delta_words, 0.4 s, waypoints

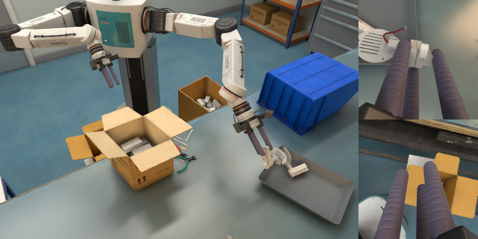R -314 726 1045, 41 74 -53, -9 -55 -83, 27. L 302 746 648, 45 63 -63, -49 -42 -77, 35. Camera 905, 0 67 74, 100 1 0

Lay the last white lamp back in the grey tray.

R right 0 L right 69 down 32 near 61 tipnear 3 cw 14 tipright 4 close 10
